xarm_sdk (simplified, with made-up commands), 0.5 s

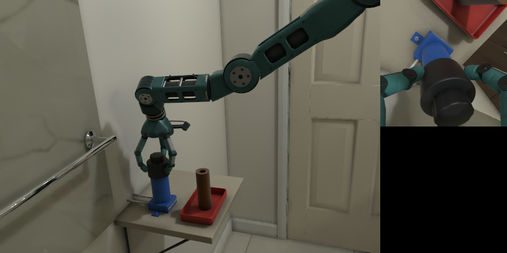R 619 80 141, -4 25 -97, -18 95 25, 61, tips 0 -37 152, 34 20 152, -34 20 152. Base. Camera 124 935 618, 38 -86 -34, -92 -38 -8
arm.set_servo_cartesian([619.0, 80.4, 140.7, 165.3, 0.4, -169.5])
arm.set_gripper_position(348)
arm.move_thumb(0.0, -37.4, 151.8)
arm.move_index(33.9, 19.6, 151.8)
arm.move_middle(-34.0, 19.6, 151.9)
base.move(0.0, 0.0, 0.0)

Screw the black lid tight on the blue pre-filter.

arm.set_servo_cartesian([618.3, 82.3, 141.3, 165.1, 0.1, -235.7])
arm.set_gripper_position(264)
arm.move_thumb(0.0, -15.8, 144.3)
arm.move_index(6.9, 3.6, 140.8)
arm.move_middle(-5.9, 3.6, 140.4)
base.move(-0.1, 0.0, 0.0)
